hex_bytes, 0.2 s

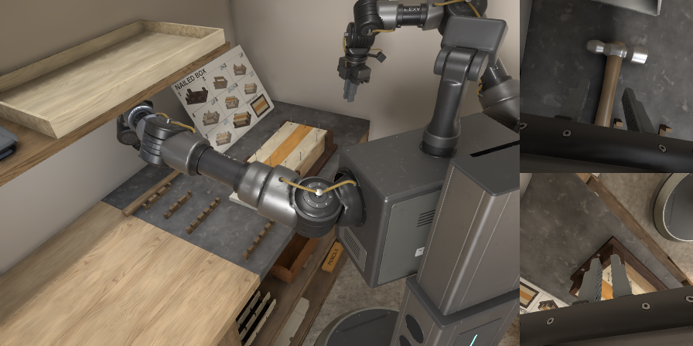R 248 588 1124, -9 99 6, 41 9 -91, 14. L -377 724 1010, 27 89 37, 83 -1 -56, 46. Base. Camera 1589, -5 62 78, 100 9 0

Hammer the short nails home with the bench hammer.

800800800800800800E067F581785A80080080095D800800800
